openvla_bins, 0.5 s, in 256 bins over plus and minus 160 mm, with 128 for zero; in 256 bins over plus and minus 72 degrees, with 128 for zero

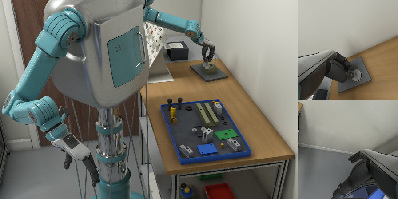R -206 222 1169, 1 85 52, 84 28 -47, 96, tips 15 -12 123, 21 106 124, 4 106 125. L 314 -217 2104, 1 86 52, -82 31 -49, 3, tips 15 -38 124, 24 -55 125, 7 -55 126. Base. Camera 1888, -1 -85 -52

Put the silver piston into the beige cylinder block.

128 128 128 128 128 128 255 128 128 128 128 128 128 128 128 128 148 108 188 128 106 115 0 128 128 128 128 128 128 128 128 128 128 128 128
